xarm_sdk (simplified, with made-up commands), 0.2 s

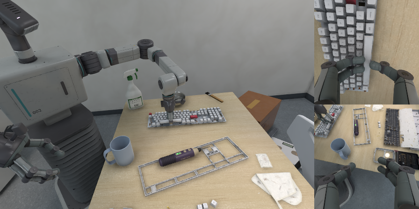R 562 -94 240, 32 54 -77, 86 -51 0, 51, tips 0 -35 145, 12 34 147, -12 34 146. L 510 433 34, -2 4 -100, 71 -70 -4, 8, tips 0 14 130, 12 -11 130, -12 -11 130. Camera 1000 -61 581, -65 55 -53, 69 71 -11
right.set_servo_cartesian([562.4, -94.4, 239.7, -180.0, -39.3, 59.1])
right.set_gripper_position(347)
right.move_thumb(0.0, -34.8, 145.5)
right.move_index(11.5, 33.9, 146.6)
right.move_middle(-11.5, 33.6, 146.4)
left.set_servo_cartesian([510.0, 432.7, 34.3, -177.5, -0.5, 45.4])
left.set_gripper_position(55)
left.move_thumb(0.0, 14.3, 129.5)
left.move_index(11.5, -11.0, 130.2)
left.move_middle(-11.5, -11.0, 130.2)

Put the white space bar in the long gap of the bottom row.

right.set_servo_cartesian([562.4, -94.4, 239.7, -180.0, -39.4, 59.1])
right.set_gripper_position(348)
right.move_thumb(0.0, -35.0, 145.5)
right.move_index(11.5, 34.6, 146.7)
right.move_middle(-11.5, 33.5, 146.4)
left.set_servo_cartesian([509.9, 432.4, 30.5, -177.5, -0.5, 44.9])
left.set_gripper_position(0)
left.move_thumb(0.0, 11.5, 127.6)
left.move_index(11.5, -9.1, 129.5)
left.move_middle(-11.5, -8.3, 128.6)
